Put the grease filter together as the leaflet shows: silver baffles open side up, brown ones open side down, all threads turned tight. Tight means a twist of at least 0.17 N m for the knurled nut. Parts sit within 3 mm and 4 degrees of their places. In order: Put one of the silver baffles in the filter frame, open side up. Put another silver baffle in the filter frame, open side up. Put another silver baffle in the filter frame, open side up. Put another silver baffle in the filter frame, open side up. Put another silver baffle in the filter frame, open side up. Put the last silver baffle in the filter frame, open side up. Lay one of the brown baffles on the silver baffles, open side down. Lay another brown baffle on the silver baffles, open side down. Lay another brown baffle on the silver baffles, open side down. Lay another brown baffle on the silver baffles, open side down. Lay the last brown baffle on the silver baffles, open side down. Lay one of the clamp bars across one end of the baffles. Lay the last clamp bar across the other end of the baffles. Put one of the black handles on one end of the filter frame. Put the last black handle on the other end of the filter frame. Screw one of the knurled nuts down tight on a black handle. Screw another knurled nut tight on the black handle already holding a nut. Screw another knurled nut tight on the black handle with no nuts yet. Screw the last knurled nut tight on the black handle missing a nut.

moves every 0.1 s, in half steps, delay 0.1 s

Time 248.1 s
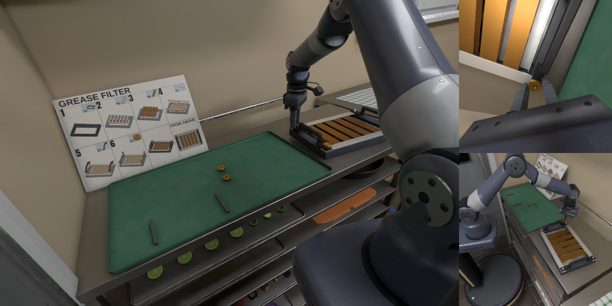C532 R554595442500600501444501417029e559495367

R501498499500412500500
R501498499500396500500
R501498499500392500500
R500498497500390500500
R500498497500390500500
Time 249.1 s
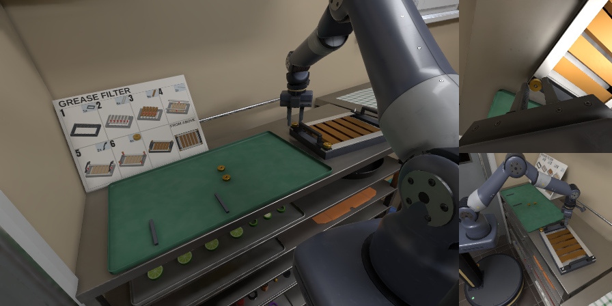C532 R554595442500600501597501474029e559496367

R501498499501392499500
R501500499500392500500
R501498499500390500500
R501498499500392500500
R501498499501392499500
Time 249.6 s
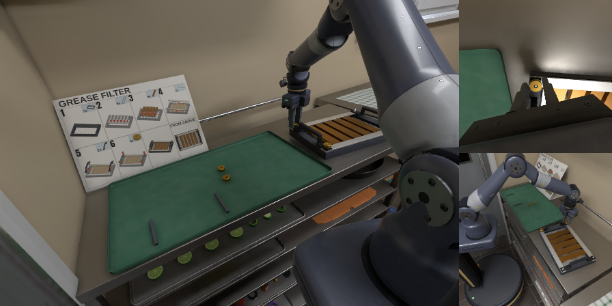C532 R554595442500600501570500571029e559496367

R500498497501392499500
R500498497500388500500
R501498499500390500500
R501498499500392500500
R501498499500390500500
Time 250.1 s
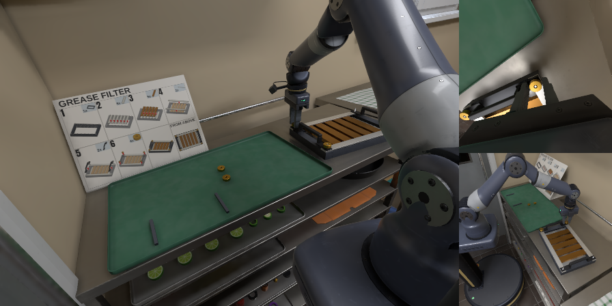C532 R554595442500600501474499597029e559496367

R501500499500400500500
R501500499500436500500
R500498497501478501500
hold
R501498499500500500483
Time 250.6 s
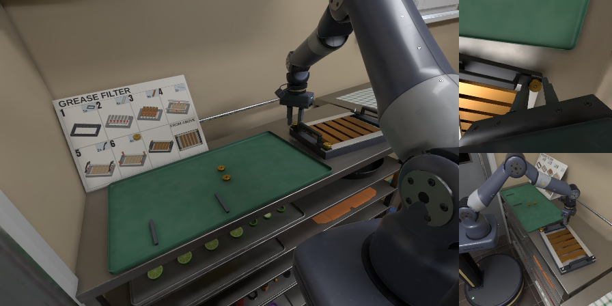C532 R554595442499600501424499565029e559496367

R501498499
hold
hold
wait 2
R501498499500544500500
R501498499500588500500
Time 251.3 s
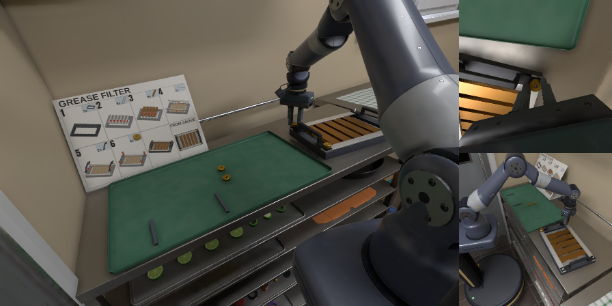C532 R554595442500600501428499569024e559496367

R501498499500600500500
R501498499500600500500
R500498497500600500500
R500498497500600500500
R500498497500600500500
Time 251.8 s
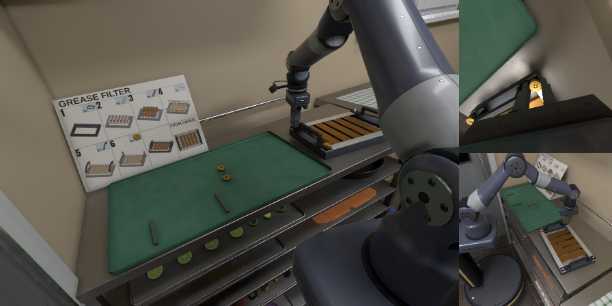C532 R554595442500600501505499600024e559496367

R500498497500600500500
R500498497500600500500
R500498497500600500500
R500498497500604500500
R500498497500602500500
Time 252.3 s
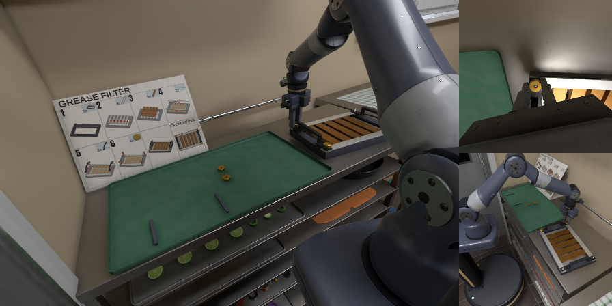C532 R554595442500600501585500553024e559496367

R500498497500600500500
R500498497501602501500
R500498497501600501500
R500498497499600501500
R500498497499602501500
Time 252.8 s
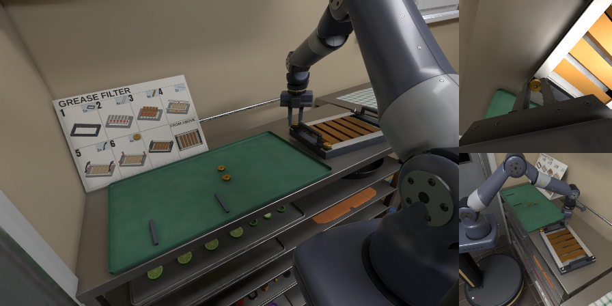C532 R554595442500600502591500459024e559495367

R500498497500600503500
R500498497501600501500
R500498497500604500500
R500498497500600500500
R499498499501602501500
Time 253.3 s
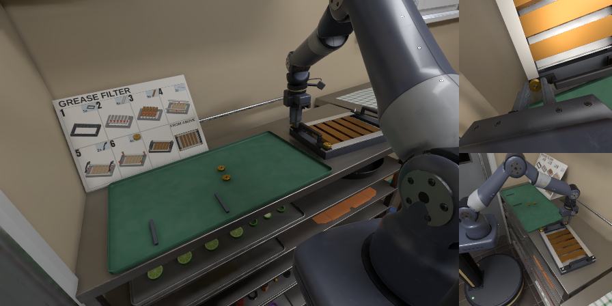C532 R554596442500600501518501402024e559496367

R499498499500602503500
R499498499500602503500
R499498499500600500500
R499498499500596500500
R500498497500558500500
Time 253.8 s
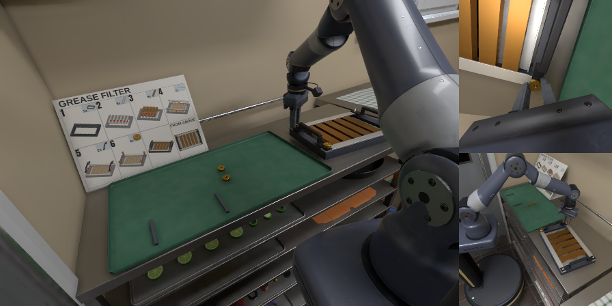C532 R554596442500600501429501429024e559496367

R501498496500524500500
hold
hold
R500498497499500501510
R500498497499500501506
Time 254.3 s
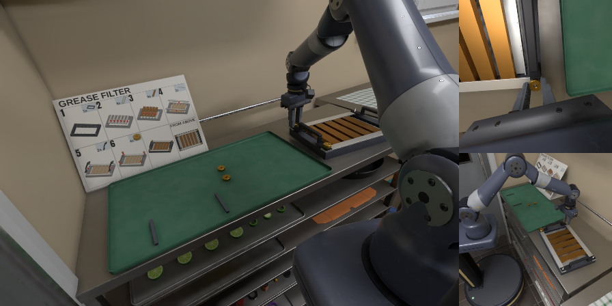C532 R554596442500600501413501450023e559495367

R500498497500500500500
hold
hold
hold
R501480499
R498458496500496500500
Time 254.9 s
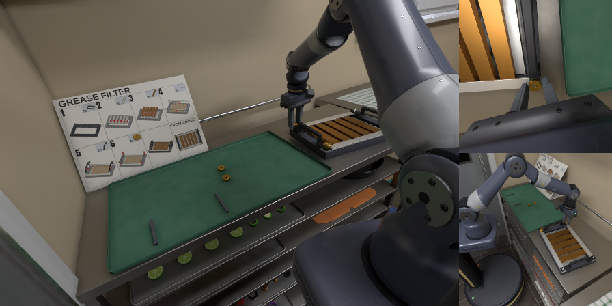C532 R554595442500600501413500450029e559496367

R484440485500476500500
R465436473500454500500
R449458464500434500500
R439482457500420500504
R438496453499416501500
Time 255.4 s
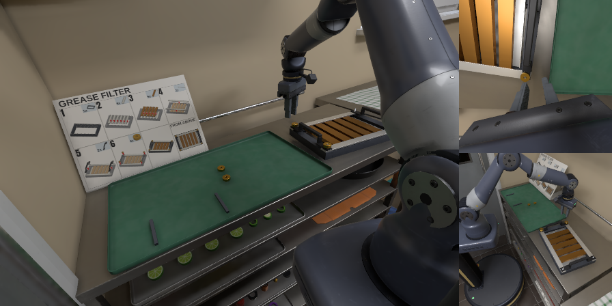C532 R547583437500600501433501425029e556488360

R438498453499414501500
R439498454500416500500
R439498454500416500500
R439498454499418501500
R438500455499418501500
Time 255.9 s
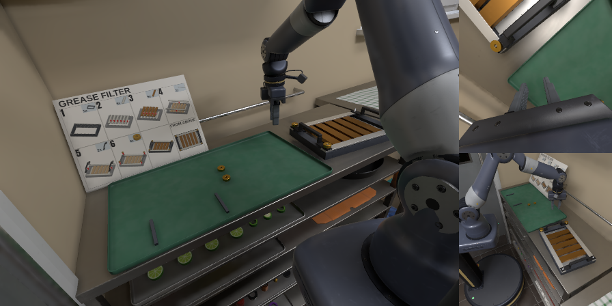C532 R529582424500600501509501400033e549482352

R436498454500416500500
R440498455500418500500
R439498454500416500500
R440498455500416500500
R439498454499416501500
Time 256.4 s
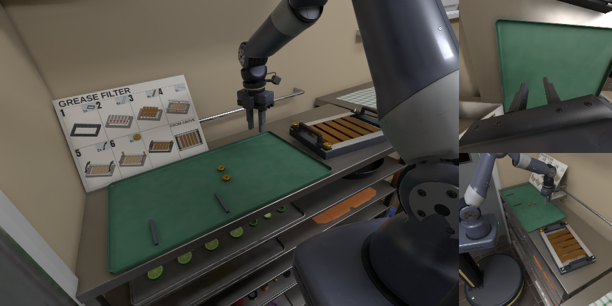C532 R509582411500600501582500443033e540479344

R438498455499416501500
R439498457500416500500
R439500454500416500500
R440500455499418501500
R440504455500420503500
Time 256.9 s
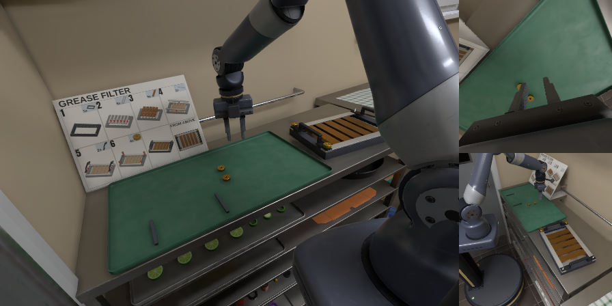C532 R494582400500600501599500512033e534478340

R448522462500430503500
R458540469500442500500
R478546482500466500500
R496542493
R501526499499498501500
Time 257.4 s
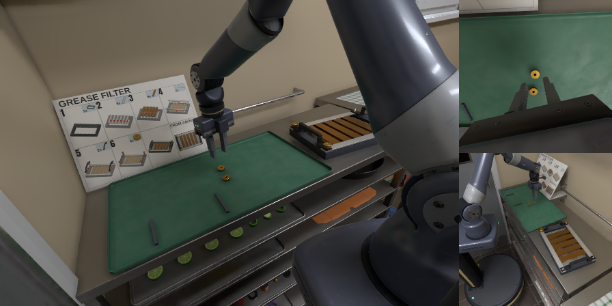C532 R481590391500600501576500565033e526481339

hold
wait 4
R504498498
hold
R503498500
hold
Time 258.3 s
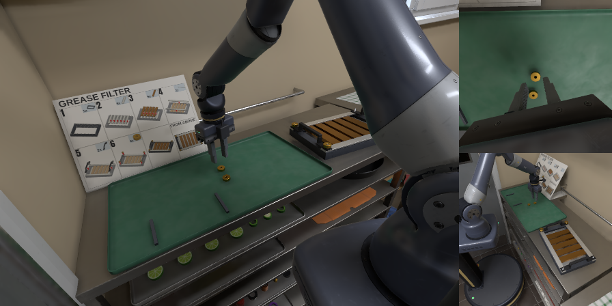C532 R481593391499600500575501566033e525483340

hold
R501512499
R501524499
R503532500
R503536500
R501532499
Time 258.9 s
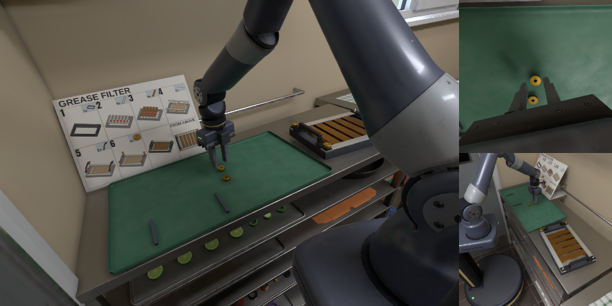C532 R481599391499600500575500566033e524485342

R503524497
hold
R503502500
hold
R501498499501500501479
R501498499
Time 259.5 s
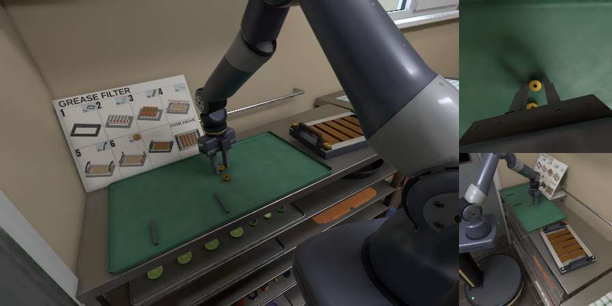C532 R481604391499600500575501566033e522487344

hold
hold
hold
hold
R503478500
R503454500
